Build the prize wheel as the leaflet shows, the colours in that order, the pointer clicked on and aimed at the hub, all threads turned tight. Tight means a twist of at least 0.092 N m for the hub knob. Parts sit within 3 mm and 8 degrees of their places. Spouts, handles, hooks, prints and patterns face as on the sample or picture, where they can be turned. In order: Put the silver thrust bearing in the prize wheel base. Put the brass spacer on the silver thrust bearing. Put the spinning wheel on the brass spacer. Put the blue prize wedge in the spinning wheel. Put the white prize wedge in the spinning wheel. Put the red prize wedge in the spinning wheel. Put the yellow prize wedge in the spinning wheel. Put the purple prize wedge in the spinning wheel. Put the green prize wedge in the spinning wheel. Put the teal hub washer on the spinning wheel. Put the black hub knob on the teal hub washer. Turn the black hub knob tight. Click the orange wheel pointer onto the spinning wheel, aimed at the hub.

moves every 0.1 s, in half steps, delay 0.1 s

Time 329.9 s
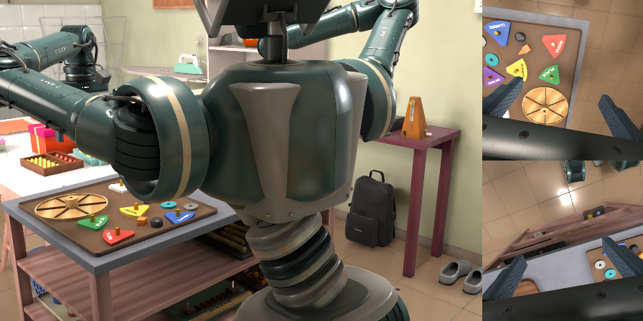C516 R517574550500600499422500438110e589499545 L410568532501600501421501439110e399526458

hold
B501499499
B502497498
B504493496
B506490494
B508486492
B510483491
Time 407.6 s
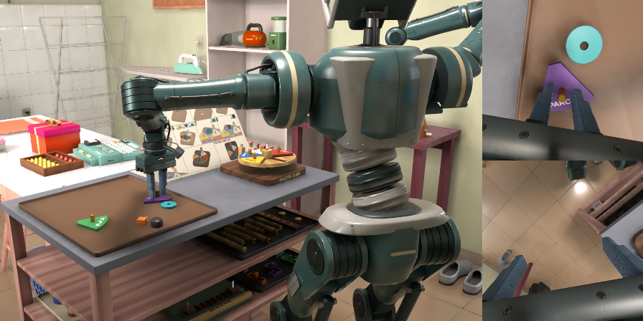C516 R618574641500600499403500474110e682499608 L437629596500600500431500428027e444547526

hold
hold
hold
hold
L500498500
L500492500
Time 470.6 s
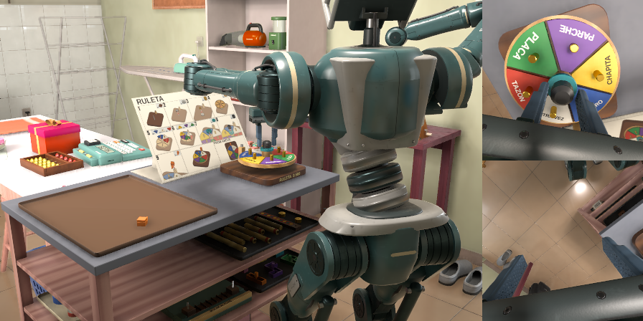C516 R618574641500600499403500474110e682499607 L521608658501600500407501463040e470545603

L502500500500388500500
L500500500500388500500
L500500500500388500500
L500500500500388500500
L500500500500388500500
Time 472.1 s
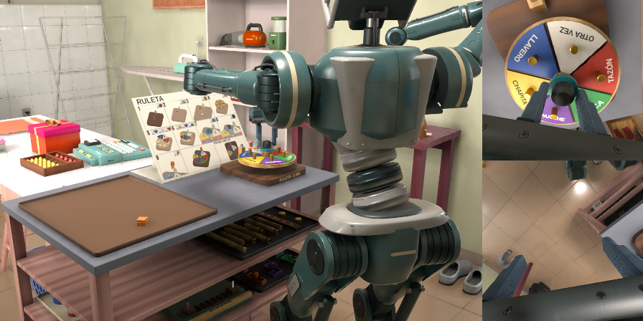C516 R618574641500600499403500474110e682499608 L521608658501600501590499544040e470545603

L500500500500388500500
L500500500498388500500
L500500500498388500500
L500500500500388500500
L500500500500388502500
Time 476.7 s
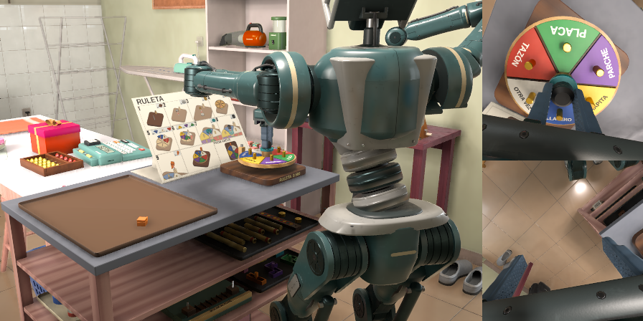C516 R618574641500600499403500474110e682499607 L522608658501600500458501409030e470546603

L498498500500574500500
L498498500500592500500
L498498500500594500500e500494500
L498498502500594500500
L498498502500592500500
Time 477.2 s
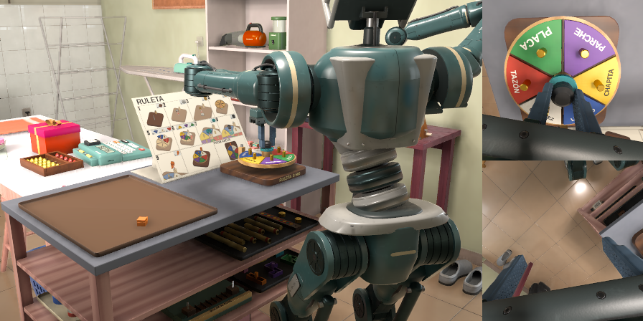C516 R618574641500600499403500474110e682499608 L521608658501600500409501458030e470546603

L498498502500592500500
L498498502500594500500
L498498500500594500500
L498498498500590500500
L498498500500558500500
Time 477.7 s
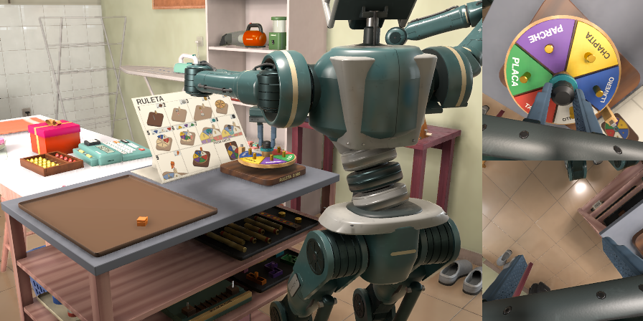C516 R618574641500600499403500474110e682499608 L521608658501600500408501539031e470546603

hold
hold
hold
L498498500500502500511
hold
hold
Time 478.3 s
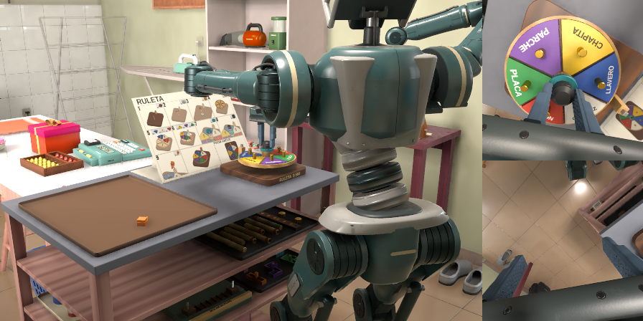C516 R618574641500600499403500474110e682499608 L521608658501600500416501554038e470546603

hold
hold
hold
L500496500
L500488500
L498474496500498500500
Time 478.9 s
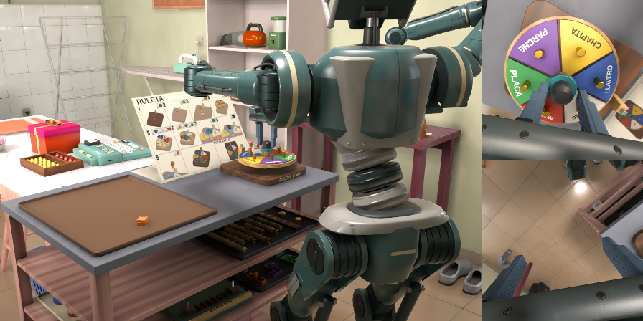C516 R618574641500600499403500474110e682499608 L521607658501600500416501555041e470546603

L494462492500492500500
L482462480500478500500
L467476457500460500500
L449492437500442500500e445488443
L438504423500428500500
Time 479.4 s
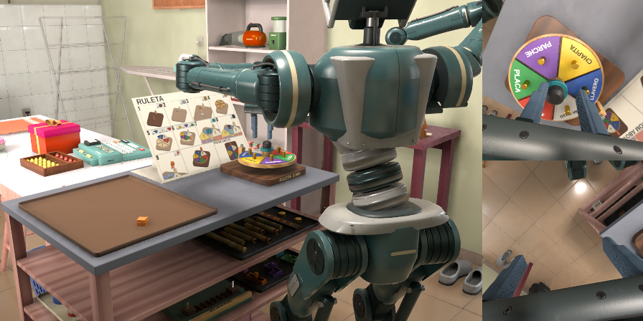C516 R618575641500600499403500474110e682499608 L514600650501600501404500529041e462542595

L434510417500420500500
L432514415498418500500
L432520415498418500500
L432520415498418500500
L432522413498416500500
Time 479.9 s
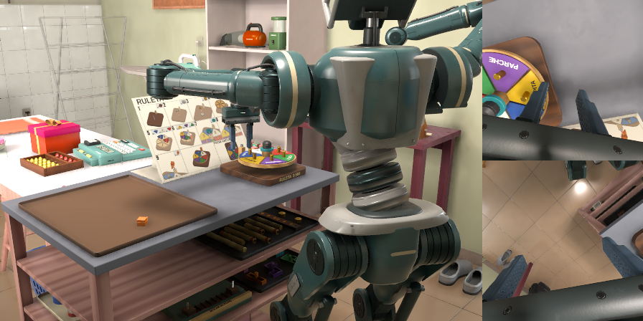C516 R618574641500600499403499474110e682499608 L495604627500600501410501456041e447544569

L432522415500418500500
L432522417500418500500
L432522415498418500500
L432524415498418502500
L432524415498418502500
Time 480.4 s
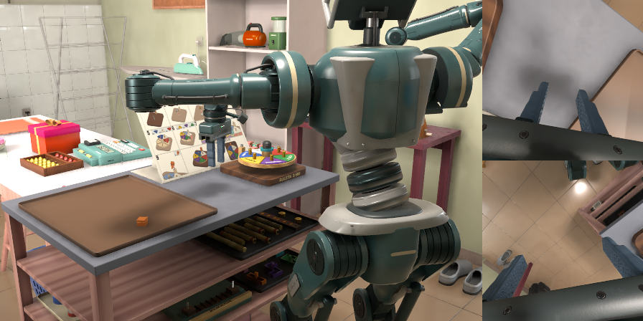C516 R618574641500600499403499474110e682499608 L479609606500600501460501409041e442546544

L434522415498420500500
L434522415500420500500
Re502500500 L432524415500418500500e536498393
L432524417500418500500e542502403
L432524417500418500500e544498413
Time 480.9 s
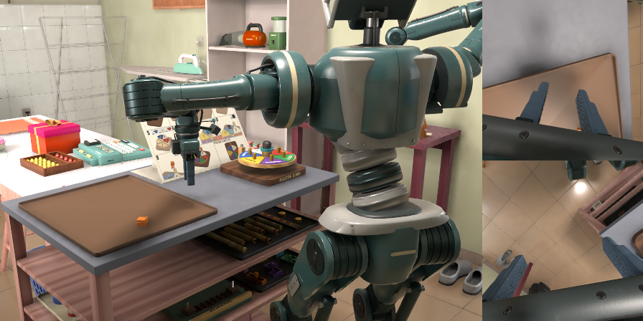C516 R618574641500600499403499474110e682499608 L458616581500600501541500409041e451545508

L432522417498420502500e544494425
L432520417498420502500e543498435
L432522415498420500500e543500443
L436520421500424500500e539500453
L443518429500434502500e533500463
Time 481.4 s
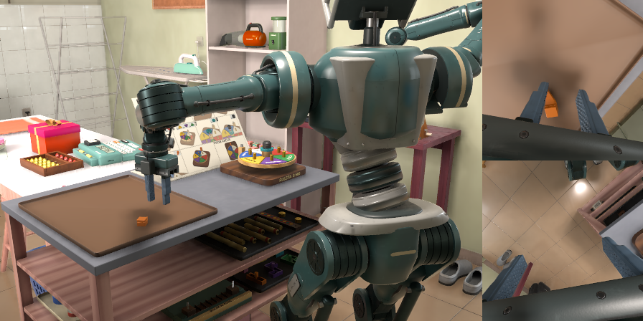C516 R618574641500600499403500474110e682499608 L440622559501600500592499462041e462545490

L457514449500452502500
L475512469500470500500
L488508486498486500500
hold
hold
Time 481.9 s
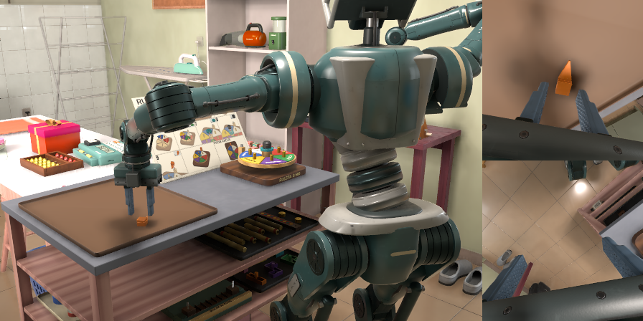C516 R618574641500600499403500474110e682499608 L433625551500600500599500487041e465545487

hold
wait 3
L502500502
hold
hold
hold
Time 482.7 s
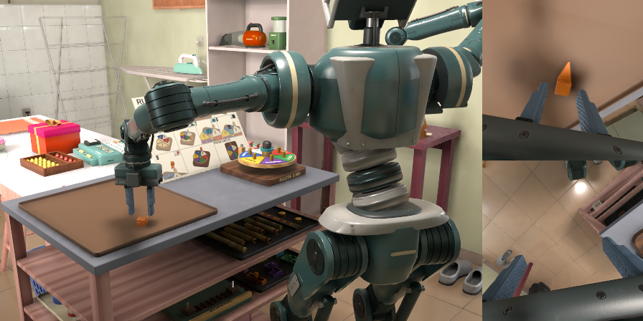C516 R618574641500600499403500474110e682499608 L434625551500600500599500486041e465544488

L500508500
L500518500
L500524500
L500526500
L500520500502500500500
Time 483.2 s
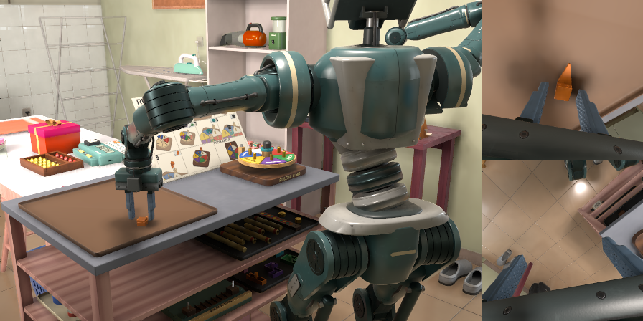C516 R618574641500600499403500474110e682499608 L434629551500600500599500486041e464545489

L500512500
hold
L500502500
hold
hold
L500500500500500500460
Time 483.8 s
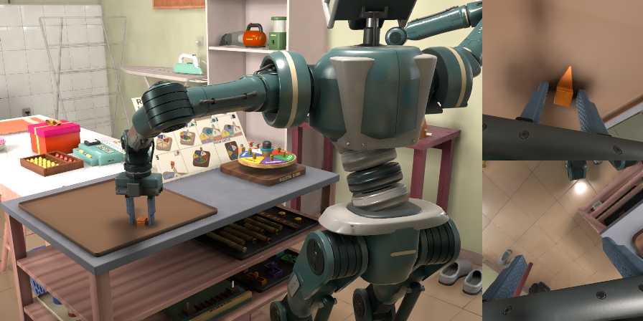C516 R618574641500600499403500474110e682499608 L434631551500600500599500486041e463545489

hold
hold
hold
hold
hold
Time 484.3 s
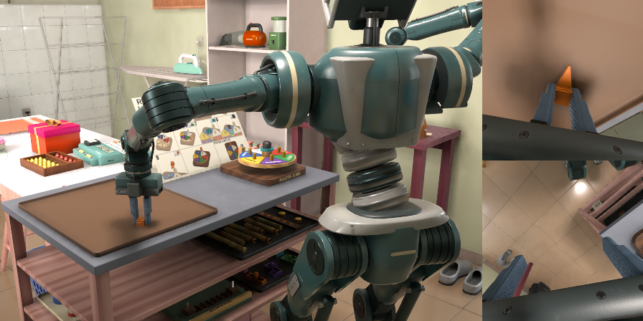C516 R618574641500600499403500474110e682499608 L434631551500600500599500486021e463545489

L500498500
L500492500e504508498
L502482500
L506472508500504500500
L512464522500510500500
L525466551500524500500
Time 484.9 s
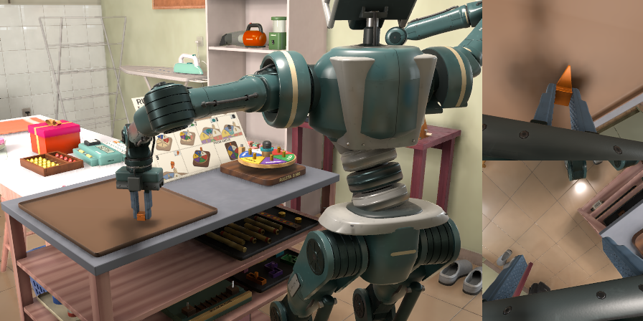C516 R618574641500600499403500474110e682499608 L435626553500600500599500483021e464545489

L538472579500540500500
L550476603498552500500e449506563
L558480615500558500500e440510583
L559482619500560500500e440508599
L561484621500562498500
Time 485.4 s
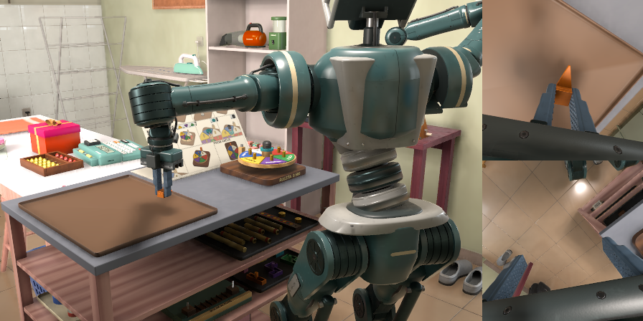C516 R618574641500600499403500474110e682499608 L447620577500600500583500445021e454545501

L561484621500562498500
L561486619500562500500
L559486619502562500500
L559486619502560498500
L559486621500560500500e499492638
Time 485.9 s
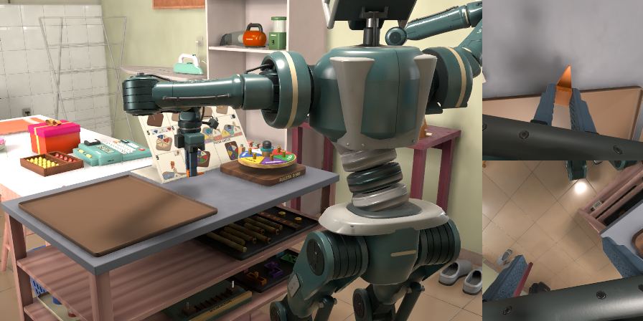C516 R618574641500600500403500474110e682499608 L463616609500600500539500408021e442546535

L561488621500562500500e511488638
L559488621502562500500
L561486621502562500500
L561486621502560500500
L561488621500560500500
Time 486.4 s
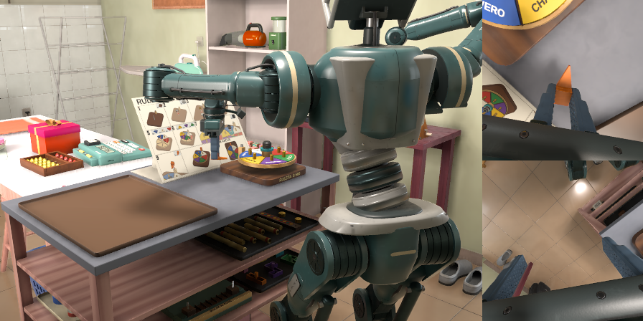C516 R618574641500600499403500474110e682499608 L482611645500600500478500403021e450545578

L559488621500562500500
L559488619502560500500
L554490607502554500500
L544490589502546500500
L529490561502532500500
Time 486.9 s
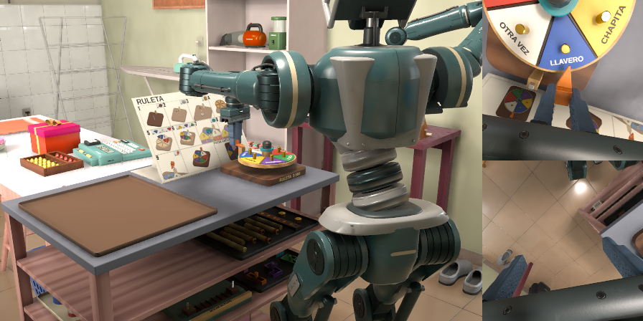C516 R618574641500600500403500474110e682499608 L496609672500600499435500424021e467545600

L513494530502516500500
L502496512
hold
hold
hold
L504504504
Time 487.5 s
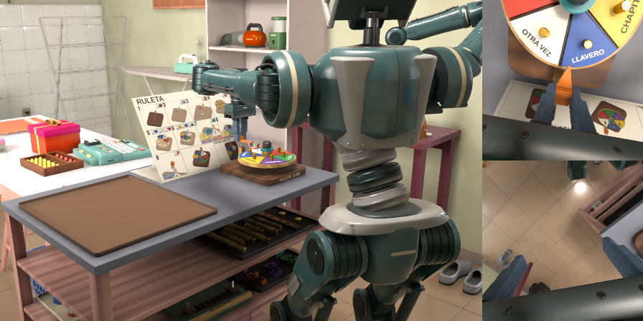C516 R618574641500600499403500474110e682499608 L499607678500600500427500432021e476546607

L508506506500498500500
L510510506
L506512506500496500500
L502510504
L502508500
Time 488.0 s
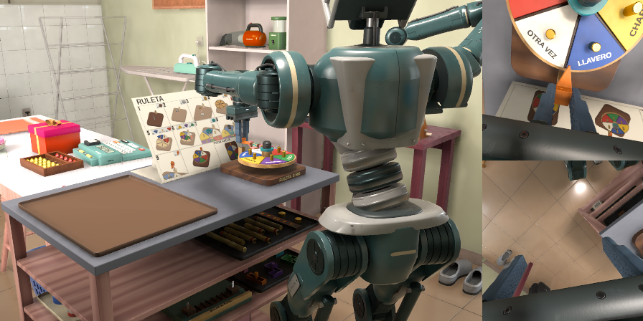C516 R618574641500600499403500474110e682499608 L501610680500600500429500430021e478547608

L500508500
L500508500
L500508500
L500510500
L500514500
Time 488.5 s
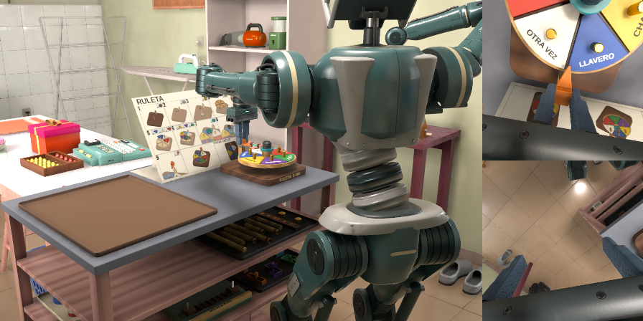C516 R618574640500600500403500474110e682499608 L501611680500600501429501430021e478548608

L500516500
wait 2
L500510500
L500504500
L498502502
hold
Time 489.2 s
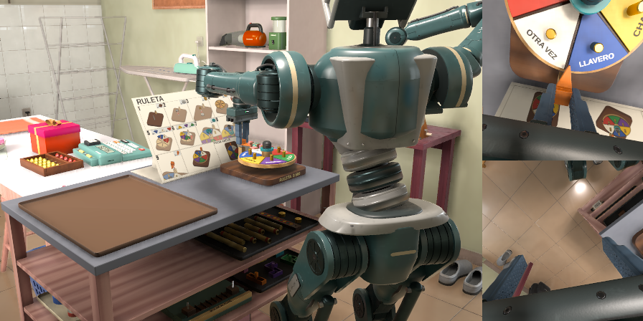C516 R618575641500600499403500474110e682499608 L501611680500600500429500430021e478548608

L498502500
L498502498502500500500
hold
L502502496
L504502498
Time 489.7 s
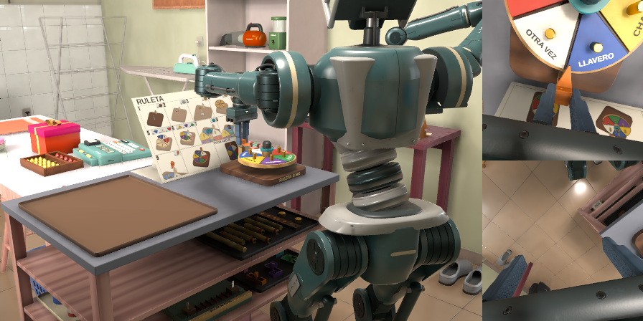C516 R618574641500600499403500474110e682499608 L501611680500600501428501430021e477548608

L504500502
L504500504
L502500506
L500500506
L498500504
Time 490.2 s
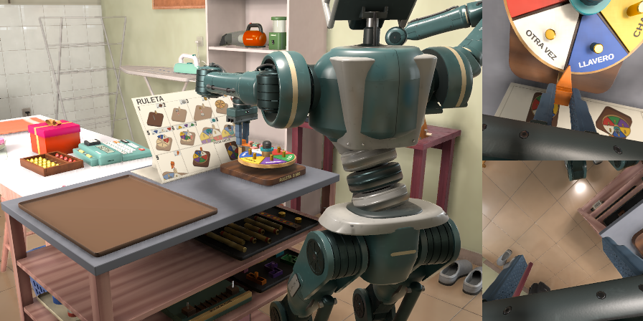C516 R618574640500600500403500474110e682499608 L501611680500600500429500430021e478548608

L500502502
L500506502
L500508500
L500510502
hold
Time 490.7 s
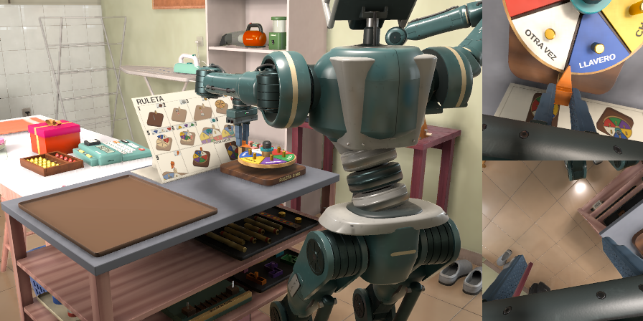C516 R618574641500600499403500474110e682499608 L501613680500600501429501430021e478549608

hold
hold
L500502502
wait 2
L500508500
L500512500
L500518500
L500524502
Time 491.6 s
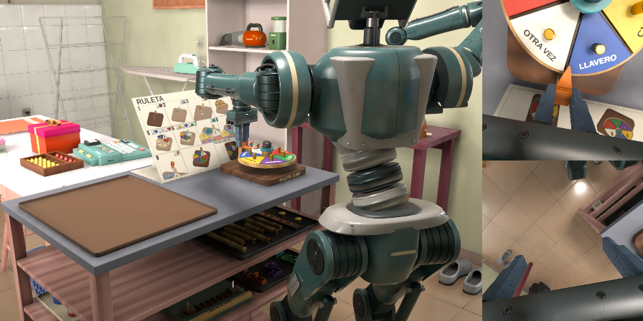C516 R618574640500600500403500474110e682499608 L501613680500600501429501430021e478549608

L500530502
L500534502
L500536502
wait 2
L500524502
L500512502
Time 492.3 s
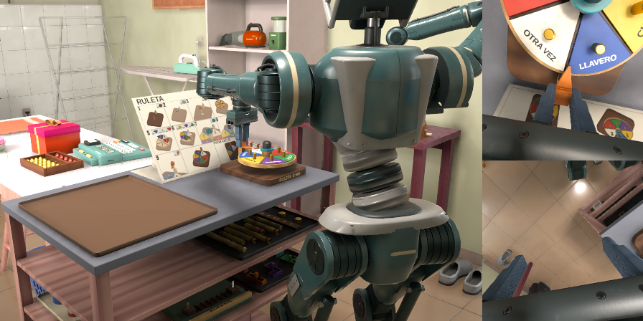C516 R618574640500600500403500474110e682499608 L501613680500600501429501430021e478549608

L500504502
L500498502
hold
L500496502
hold
hold
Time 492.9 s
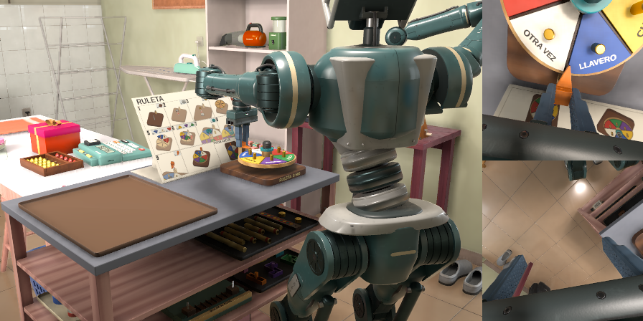C516 R618574641500600499403500474110e682499608 L501613680500600500428501430021e478549608

hold
L500498502500500500524
hold
L500500500
L500502498
L500494498
L502478498
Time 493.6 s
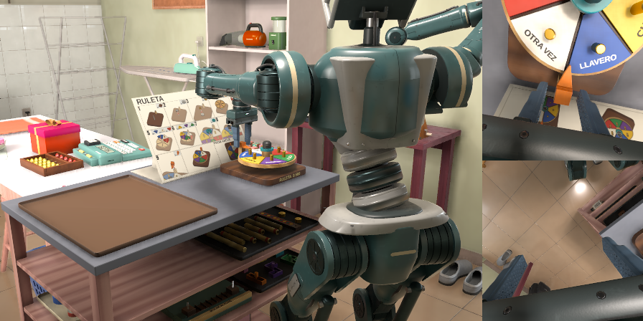C516 R618574641500600499403500474110e682499608 L501613680500600500429501430045e478549608

L504456498
L506438494
L510430490e492460494
L514432486e492458492
L512448486500500500500
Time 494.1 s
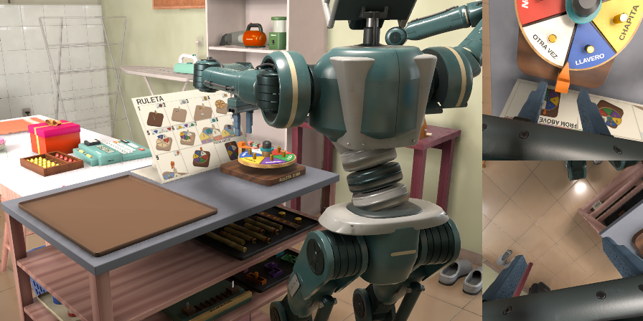C516 R618574641500600499403500474110e682499608 L503599678500600501428501430045e476540607

L508468490
L504486496
hold
hold
hold
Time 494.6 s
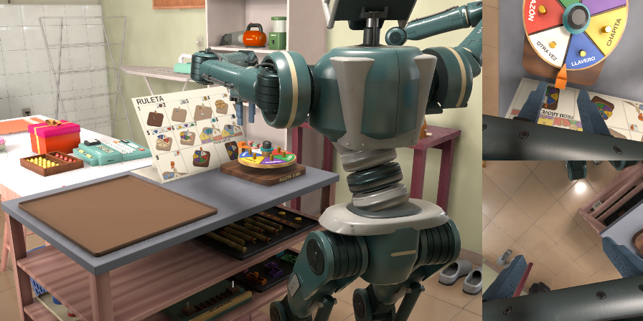C516 R618574641500600499403500474110e682499608 L504592676500600501428501430045e475538606

hold
hold
hold
hold
hold
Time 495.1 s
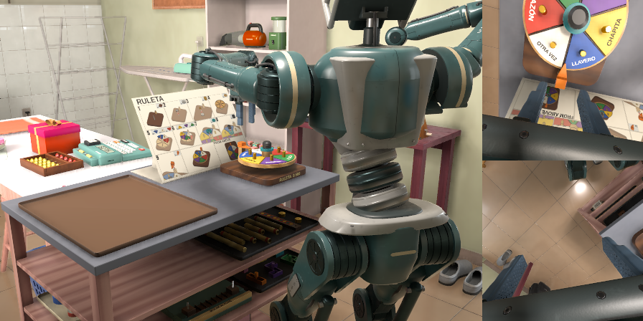C516 R618574641500600499403500474110e682499608 L504593676500600501428501430045e475538606

hold
hold
hold
hold
hold
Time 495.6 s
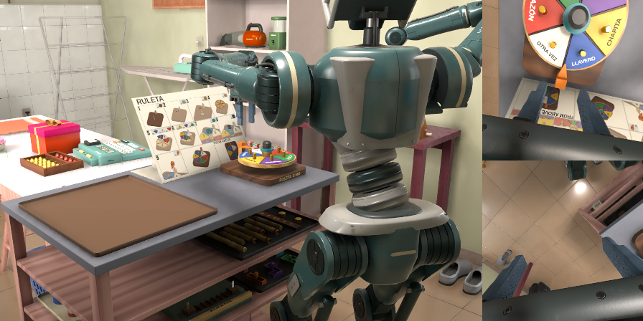C516 R618574641500600499403500474110e682499608 L504593676500600501428501430045e475538606

done
